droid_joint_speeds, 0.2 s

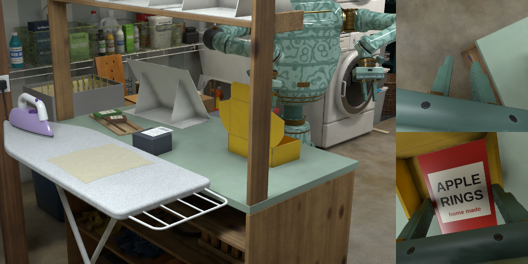R joints 87 44 -93 94 -141 105 76, 514 -275 1000, 10 -18 -98, -85 -53 1, 83. L joints 100 31 -106 95 -134 76 48, 577 137 1044, 45 -2 -89, -3 -100 1, 26. Torso joints 398. Base. Camera 2652 -773 1614, -94 11 -31, 11 99 0

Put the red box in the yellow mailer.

[0.00, 0.02, 0.00, 0.04, 0.00, 0.00, 0.01, 0.29, 0.01, 0.01, 0.00, 0.03, -0.01, 0.02, 0.02, 0.77, 0.000, 0.056, 0.041, 0.00]
